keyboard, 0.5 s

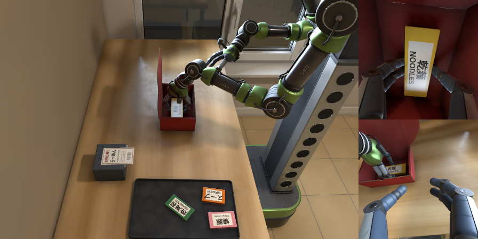R 171 780 1097, -71 70 -6, 1 9 100, 47, tips 0 -33 145, 12 32 146, -12 32 147. L 20 906 948, 0 100 0, -100 0 0, 50, tips 0 34 145, 12 -33 146, -12 -33 147. Base. Camera 928, 2 72 70, 100 -3 0

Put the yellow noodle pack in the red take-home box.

L> r22 z12 thumb 0 11 1 index 0 -10 1 middle 0 -10 1
